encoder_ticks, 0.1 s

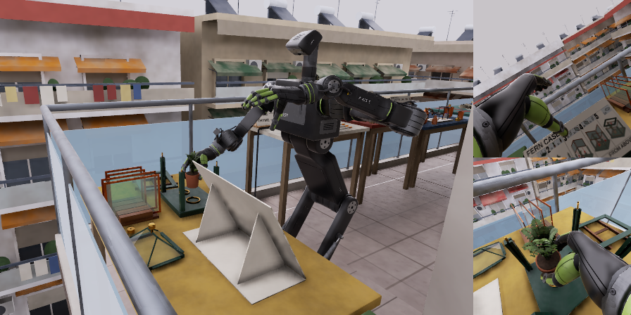R joints 35 16 -52 101 -8 -82 117, 573 -50 136, 52 44 -74, 64 -77 -1, 50, tips 15 12 125, 24 78 126, 6 76 125, -10 43 56, -22 42 51. L joints 75 83 -55 110 83 -35 21, 535 332 441, 54 -31 -78, -78 16 -60, 96, tips 15 12 123, 21 -106 124, 4 -106 125, -13 -107 122, -28 -104 102. Torso joints 458. Base. Camera 1129 1118 609, -53 -80 -29, -84 54 3
2451,2233,1462,3193,1953,1116,3377,50,15,12,125,24,78,126,6,76,125,-10,43,56,-22,42,51,2903,2989,1420,3304,2994,1645,2289,96,15,12,123,21,-106,124,4,-106,125,-13,-107,122,-28,-104,102,458,0,0,2048

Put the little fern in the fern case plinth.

2432,2221,1446,3153,1920,1146,3408,35,17,30,122,23,68,124,6,67,123,-10,43,56,-22,42,51,2904,2989,1420,3304,2995,1644,2289,96,15,12,123,21,-106,124,4,-106,125,-13,-107,122,-28,-104,102,457,0,0,2048
